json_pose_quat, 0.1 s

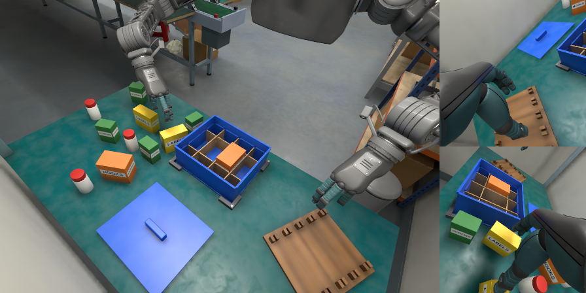R 468 -267 131, 0 -1 -100, 44 90 -1, 96, tips 15 -11 123, 24 104 125, 6 104 125, -10 40 66. L 535 296 178, 0 0 -100, -90 44 0, 70, tips 15 -4 124, 24 -89 126, 7 -89 126, -10 -40 66. Base. Camera 922 167 630, -61 -27 -74, -48 87 8
{"right": {"position": [0.468, -0.267, 0.131], "rotation": [0.002, 0.226, 0.974, -0.004], "gripper": 0.096, "thumb": [0.015, -0.011, 0.123], "index": [0.024, 0.104, 0.125], "middle": [0.006, 0.104, 0.125], "ring": [-0.010, 0.040, 0.066]}, "left": {"position": [0.535, 0.296, 0.178], "rotation": [0.003, -0.529, 0.849, 0.000], "gripper": 0.070, "thumb": [0.015, -0.004, 0.124], "index": [0.024, -0.089, 0.126], "middle": [0.007, -0.089, 0.126], "ring": [-0.010, -0.040, 0.066]}, "base": [0.000, 0.000, 0.000]}

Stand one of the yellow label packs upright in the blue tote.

{"right": {"position": [0.467, -0.312, 0.130], "rotation": [0.002, 0.118, 0.993, -0.001], "thumb": [0.015, -0.011, 0.124], "index": [0.024, 0.105, 0.125]}, "left": {"rotation": [0.003, -0.529, 0.849, 0.001]}}
